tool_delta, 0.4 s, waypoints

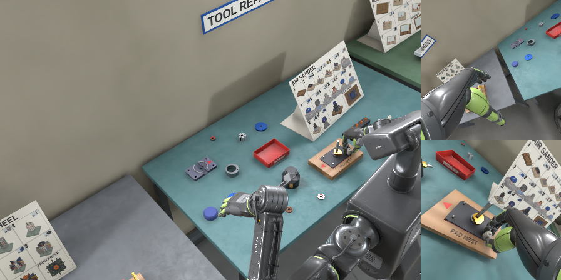R 463 1355 1292, -5 100 3, -59 -5 80, 10, tips 14 32 124, 25 58 127, 6 55 125, -10 43 56, -22 42 51. L 3 1018 723, 0 100 0, 71 0 -71, 96, tips 15 12 123, 21 -106 124, 4 -106 125, -13 -107 122, -28 -104 102. Base. Camera 2266, -7 69 72, 100 10 0

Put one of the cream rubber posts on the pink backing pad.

R501500501500500500518t501495500i499510499m500512500r500500505l501497506 L500500500 B500500500
